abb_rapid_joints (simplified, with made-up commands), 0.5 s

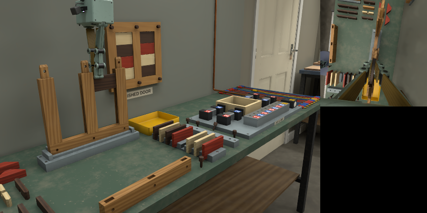R joints -18 46 65 4 68 107, 936 321 274, -1 6 -100, 100 0 -1, 11. Torso joints 135. Base. Camera 87 803 412, 71 -65 -28, -69 -73 -3
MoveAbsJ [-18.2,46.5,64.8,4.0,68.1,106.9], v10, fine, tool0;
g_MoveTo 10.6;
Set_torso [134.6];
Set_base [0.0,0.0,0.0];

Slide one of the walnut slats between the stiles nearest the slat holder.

MoveAbsJ [-18.2,50.7,71.0,4.3,57.3,106.1], v300, fine, tool0;
g_MoveTo 0.4;
